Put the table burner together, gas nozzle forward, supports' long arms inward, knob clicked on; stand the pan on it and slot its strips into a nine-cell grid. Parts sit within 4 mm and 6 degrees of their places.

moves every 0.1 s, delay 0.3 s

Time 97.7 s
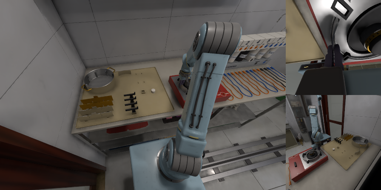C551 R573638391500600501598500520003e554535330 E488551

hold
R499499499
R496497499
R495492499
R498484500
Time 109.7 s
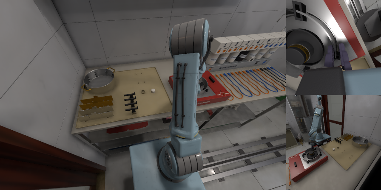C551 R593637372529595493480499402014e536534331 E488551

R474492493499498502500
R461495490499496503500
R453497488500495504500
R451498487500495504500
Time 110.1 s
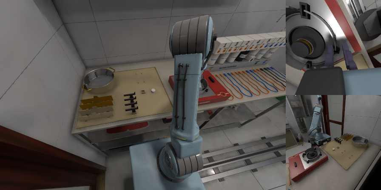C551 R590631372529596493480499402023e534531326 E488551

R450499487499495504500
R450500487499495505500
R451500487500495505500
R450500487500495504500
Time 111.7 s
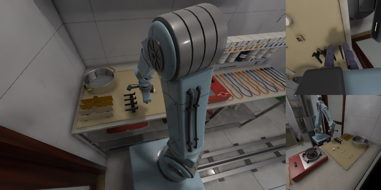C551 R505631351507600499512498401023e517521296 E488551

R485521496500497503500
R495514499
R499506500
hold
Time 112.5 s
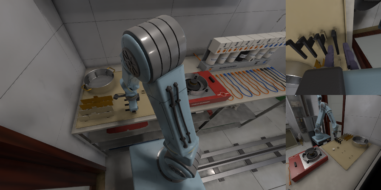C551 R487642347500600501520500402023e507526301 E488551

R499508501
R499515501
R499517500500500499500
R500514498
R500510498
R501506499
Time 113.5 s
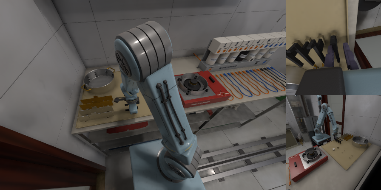C551 R487650346501600501520500402023e502529305 E488551

R500500500
hold
hold
hold
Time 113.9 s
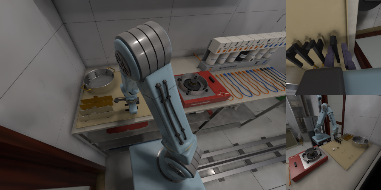C551 R486650346501600500520500402014e502529305 E488551

hold
hold
R500488500
R500477500
R501473500501495500500
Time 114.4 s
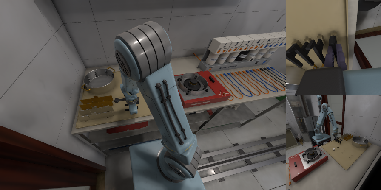C551 R487650346501600500520500402007e502529306 E488551

R500474501500490500500
R501469501500486500500
R503465501500483500500
R505464503500481500500
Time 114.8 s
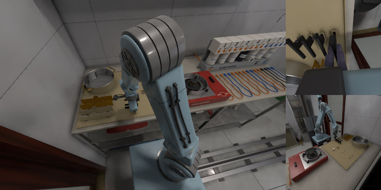C551 R487641346501600501525501403007e506526300 E488551

R508467506500481500500
R516475512500481500500
R523484516500481500500
R527493520499481500500
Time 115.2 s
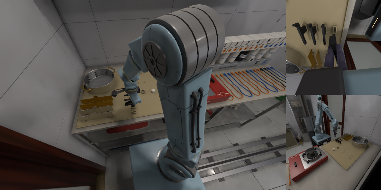C551 R488626347501600501549501413007e516521294 E488551

R529498521500480500500
R530500521500481500500
R530500521500481500500
R530500521500481500500
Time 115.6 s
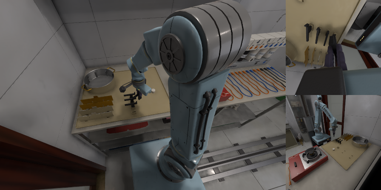C551 R499620354500600500572500430007e523519293 E488551

R530500521500481500500
R530500521501481500500
R531500522501480499500
R531500521500481499500
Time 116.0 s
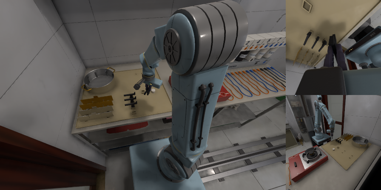C551 R512620363500600500589500454007e525520298 E488551

R530499521500481500500
R530499521500481500500
R530500521500481500500
R531500522500480500500
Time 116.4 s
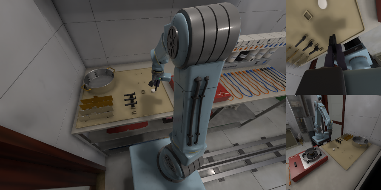C551 R526620373501600500598499481007e528521305 E488551

R530499521501481500500
R530499521501481500500
R530500521500481500500
R530500521500481500500
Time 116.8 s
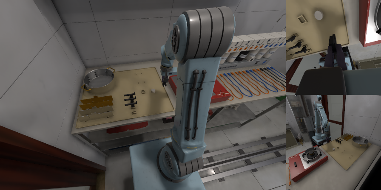C551 R539620382501600500599499511007e532524312 E488551

R530499521501481500500
R531499521501480500500
R530500522500481500500
R530500522500481500500
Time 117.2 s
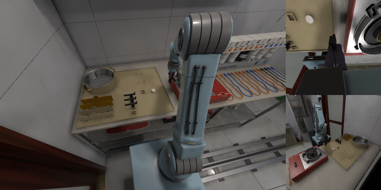C551 R553620391500600500592500539007e538527320 E488551

R531500521500481499500
R530501520501481500500
R528504520500481500500
R521510515500484500500
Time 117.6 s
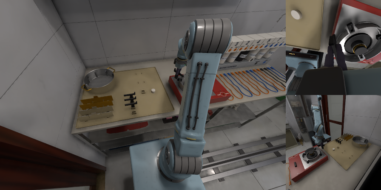C551 R566620400500600500577500564007e546532328 E488551

R511515508500488500500
R504513502501493500500
R501508500
R500504500
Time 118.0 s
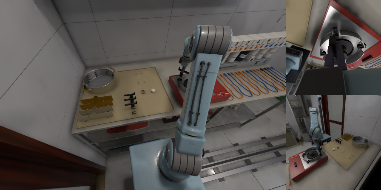C551 R577624407500600500558500581007e553538335 E488551

hold
hold
hold
hold
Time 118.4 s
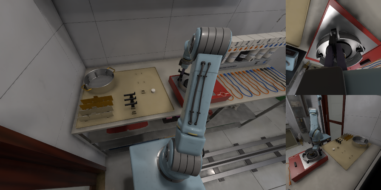C551 R577627408500600501555499584007e555540337 E488551

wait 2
R501502500
R502505500
R501507500499500501500
R500506500
R500507500
R500508500
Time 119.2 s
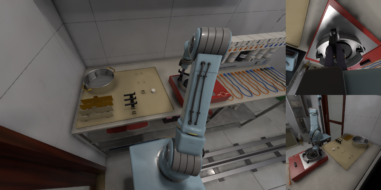C551 R578628408500600501555499583007e555540337 E488551

R500509500
R500508500
R500505499
hold
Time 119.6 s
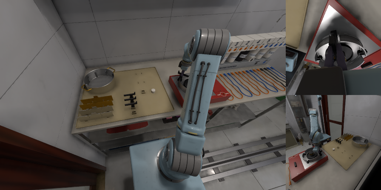C551 R578631408499600500555500583007e556542339 E488551

hold
R500500500500500500510
hold
hold
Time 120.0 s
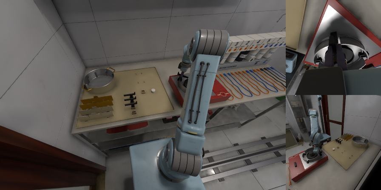C551 R577634408499600500555500583007e556542339 E488551

hold
hold
R499498498
R498495497
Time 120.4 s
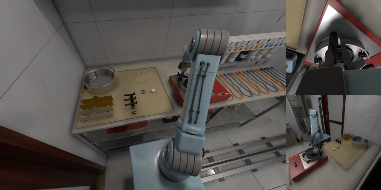C551 R577634408499600500555500583018e556542339 E488551

R498487497
R498481499500500500505
R494480497500498500500
R486483493500496500500
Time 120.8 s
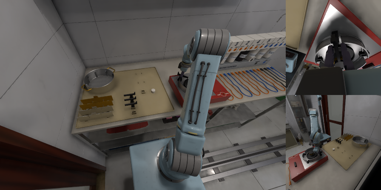C551 R577632407499600500555500583018e556541338 E488551

R472487486500494500500
R461491481500491500500
R455495479500490499500
R454498478500490499500
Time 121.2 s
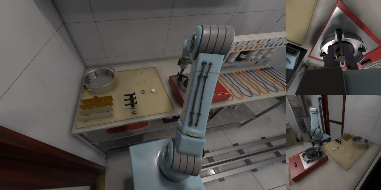C551 R572624404499600500552500586023e554538334 E488551

R453500477500490500500
R454500478500490500500
R455500478500490500500e481491484
R454500478500490500500
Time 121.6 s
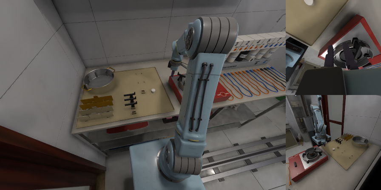C551 R553622395500600501538499592023e546531326 E488551

R454500478500490500500
R455500478500490500500
R455500478500490500500
R453501478499490500500
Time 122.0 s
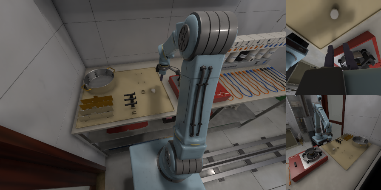C551 R532622386500600501524499597023e538526318 E488551

R454503478499490500500
R455506479500489500500
R456509479500490500500
R457514479500490500500
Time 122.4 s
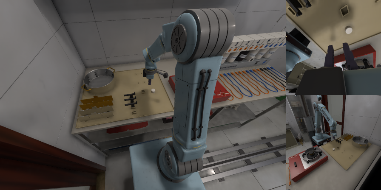C551 R512622376500600500508500600023e532524313 E488551

R460522481500490500500
R465529484500490500500
R477531490500492500500
R488529494500493500500
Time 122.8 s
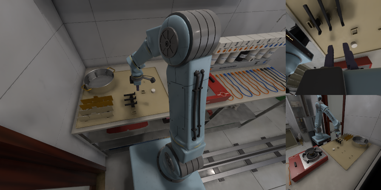C551 R492628367501600501492499600023e526525312 E488551

R496520498
R499511500
R501504500
hold
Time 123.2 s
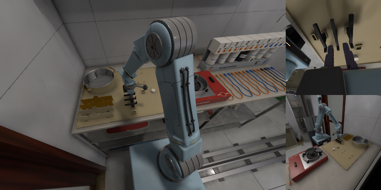C551 R484640363501600500481500598023e518529318 E488551

hold
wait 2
R499508501500499501500
R498515501
R498517502
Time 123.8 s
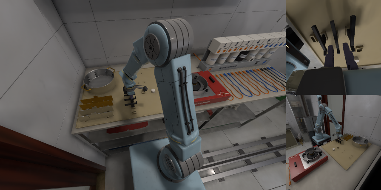C551 R484642363501600501481499598023e517530320 E488551

R499514502500500501500
R500509502
R500505501
hold
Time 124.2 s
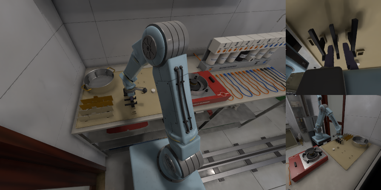C551 R483647364500600501480499598023e516533323 E488551

hold
R500500500500500500477
hold
hold
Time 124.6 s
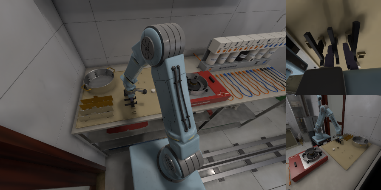C551 R483650364499600501480499598023e515534325 E488551

hold
hold
hold
hold
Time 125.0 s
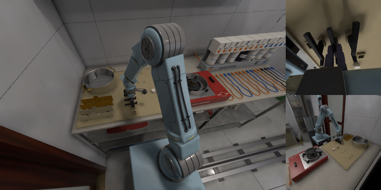C551 R483650364499600501480499598008e515534325 E488551

hold
R500489500
R500478500
R501475500500504500500
R502477500500509500500
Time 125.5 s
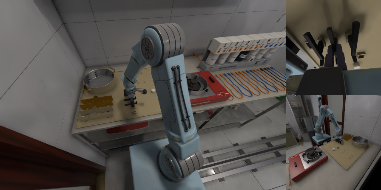C551 R483650364499600500480499598007e515534325 E488551

R505475501500514500500
R510471501500517500500
R515472502500519500500
R520476502500519500500
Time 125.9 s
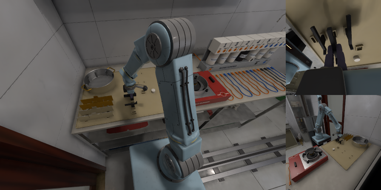C551 R484639364499600501489499599007e518530319 E488551

R524479503499519500500
R527483504499519500500
R529487504500519500500
R530490503500519499500
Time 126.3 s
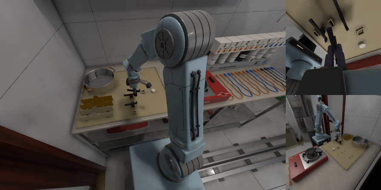C551 R491628365499600501518499598007e523525311 E488551

R531491504500519499500
R531494505500519500500
R533496504500519500500
R532497504500519500500
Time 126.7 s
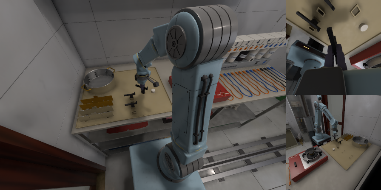C551 R504622367500600501545499589007e528522306 E488551

R532498504500519500500
R532499504499519500500
R532499504499519500500
R532499505500519500500
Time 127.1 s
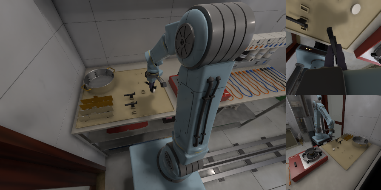C551 R518620368499600501569500572007e532521304 E488551

R532499504500519499500
R532500504500519499500
R532500505500519500500
R532500505500519500500
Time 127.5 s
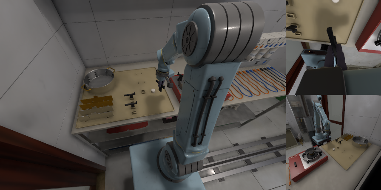C551 R532620370499600500587500549007e535521304 E488551

R532500504500519500500
R532500504500519500500
R532499504500519499500
R532499504500519499500
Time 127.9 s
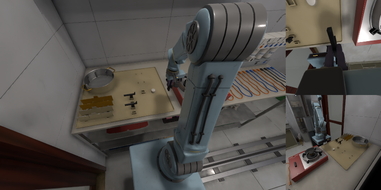C551 R547620372500600500598500522007e538521305 E488551

R532500504500519500500e503504509
R533500504500519500500
R531500505500518500500
R532501504500519500500
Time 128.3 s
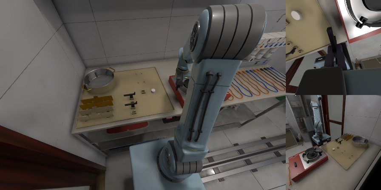C551 R561620373501600500600500493007e541522308 E488551

R532504504500519500500
R529506504500519500500
R523510503500516499500
R514513502500512499500
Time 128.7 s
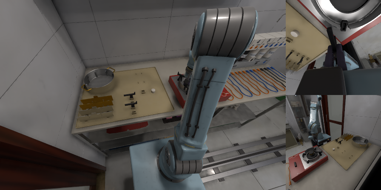C551 R575621375500600500594500465007e543524313 E488551

R506510501500506500500
R502507500500502500500
hold
hold
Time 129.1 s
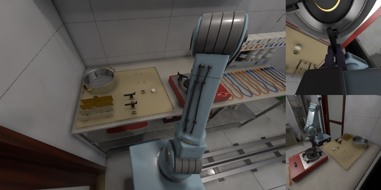C551 R583625376501600500584499446007e546527319 E488551

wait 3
R500500500
hold
hold
R500503500501501500500
R499506499
R499506499
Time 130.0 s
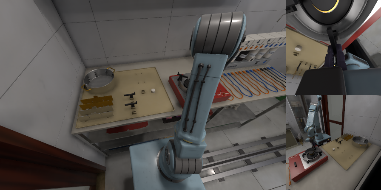C551 R584627376501600500584499445007e546528320 E488551

R500506500
R500507500
R500509500
R500509500
